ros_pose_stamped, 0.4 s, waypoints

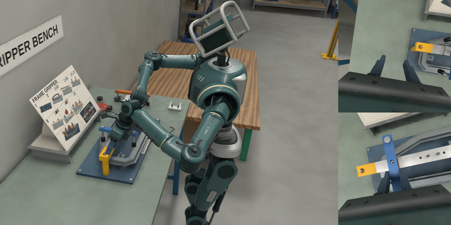R 481 112 189, 42 -7 -91, -18 -98 0, 25. L 482 344 256, 40 3 -92, -22 -97 -13, 49. Base. Camera 259 1423 1086, 0 -86 -51, -100 -2 5
right_pose: {position: {x: 0.4810, y: 0.1116, z: 0.1893}, orientation: {x: 0.972, y: -0.088, z: 0.216, w: 0.018}}
right_gripper: {position: 0.0247}
left_pose: {position: {x: 0.4820, y: 0.3442, z: 0.2564}, orientation: {x: -0.971, y: 0.124, z: -0.200, w: 0.041}}
left_gripper: {position: 0.0490}
base: {forward: 0.0000, left: 0.0000, turn_left: 0.000}

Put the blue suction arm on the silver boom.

right_pose: {position: {x: 0.4812, y: 0.1114, z: 0.1832}, orientation: {x: 0.973, y: -0.086, z: 0.215, w: 0.017}}
right_gripper: {position: 0.0000}
left_pose: {position: {x: 0.4815, y: 0.3438, z: 0.2562}, orientation: {x: -0.971, y: 0.124, z: -0.200, w: 0.041}}
base: {forward: 0.0000, left: 0.0001, turn_left: 0.000}
